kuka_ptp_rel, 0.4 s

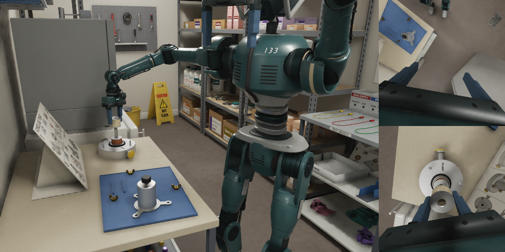R joints 87 94 -105 80 -85 71 -116, 319 -632 165, 2 1 -100, 98 19 2, 51. L joints 139 18 -128 55 -43 103 -153, 520 190 564, 0 0 -100, 0 100 0, 110. Torso joints 495. Base. Camera 1070 621 594, -67 -67 -31, -71 71 0

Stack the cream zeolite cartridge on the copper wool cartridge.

R: PTP_REL {A1 -1.34, A2 -0.92, A3 -1.08, A4 -0.73, A5 0.64, A6 -1.84, A7 0.00}
R: GRIP(39.1)
